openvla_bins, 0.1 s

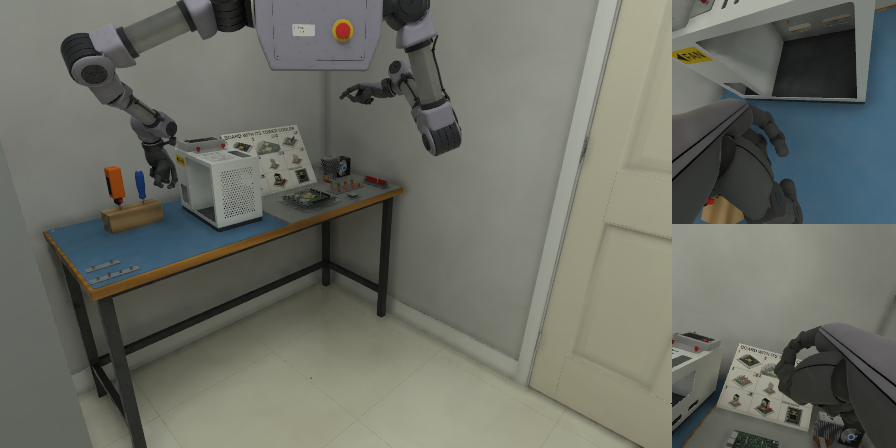R 61 -419 1497, -61 70 38, -52 -71 48, 0, tips 33 78 95, 26 110 121, 5 40 64, -11 38 58, -27 36 55. L -570 -116 1375, -8 100 3, -7 3 -100, 13, tips 15 -26 109, 23 -66 110, 5 -44 74, -11 -40 66, -27 -38 60. Base. Camera 1353, 1 -92 -38

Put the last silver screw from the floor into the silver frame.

128 128 128 128 128 128 0 128 128 128 128 128 128 128 128 128 128 128 128 128 128 128 138 141 116 122 135 122 31 128 128 128 128 131 127 128 128 127 128 128 128 128 128 127 128 128 128
